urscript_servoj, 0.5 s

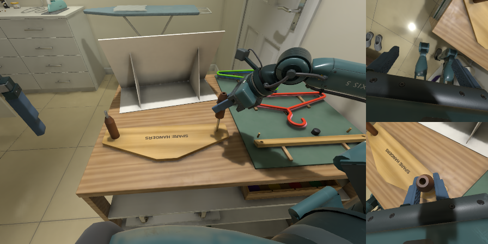R joints 87 91 -86 128 -90 49 1, 429 -298 123, 54 39 -75, 58 -82 -1, 26. L joints 122 44 -95 111 117 -98 68, 380 165 238, 0 0 -100, 0 -100 0, 110. Torso joints 258. Base. Head -24 43. Camera 105 -34 432, 67 -30 -68, -41 -91 0
servoj([1.5116, 1.5951, -1.4947, 2.2259, -1.5680, 0.8571, 0.0229]) # right
rq_move(194) # right
servoj([2.1288, 0.7755, -1.6620, 1.9394, 2.0504, -1.7062, 1.1799]) # left
rq_move(0) # left
set_torso([0.258])
set_base([0.000, 0.000, 0.0000])
set_head([-0.4197, 0.7521])

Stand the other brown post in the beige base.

servoj([1.3664, 1.5777, -1.5970, 2.2037, -1.7286, 0.6579, 0.0392]) # right
rq_move(255) # right
set_head([-0.4177, 0.7517])
